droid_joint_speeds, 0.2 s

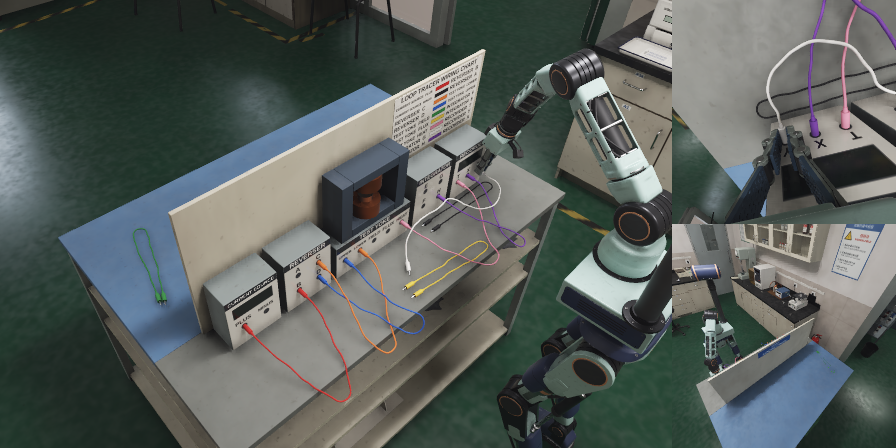R joints 6 46 -23 100 50 29 -62, 573 -209 905, 28 -1 -96, 4 100 0, 11. Torso joints 422. Base. Camera -155 1162 2096, 51 -49 -70, -69 -72 0

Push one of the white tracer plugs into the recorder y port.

[0.00, 0.00, 0.00, 0.00, 0.00, 0.00, 0.00, 1.00, 0.000, 0.000, 0.000, 0.00]
